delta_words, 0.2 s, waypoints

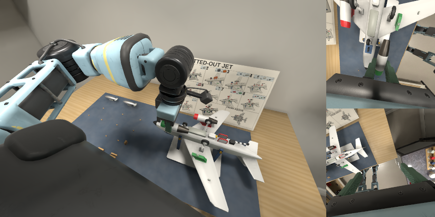R 422 137 58, 0 100 0, 88 0 -48, 110. L 24 338 247, -1 100 0, -36 0 -93, 25. Base. Head 29 46. Camera 549, 0 72 69, 100 0 0

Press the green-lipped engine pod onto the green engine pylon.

R up 1 tipaway 0 L right 44 up 4 near 36 tipaway 0 close 25 B500500500 E500499
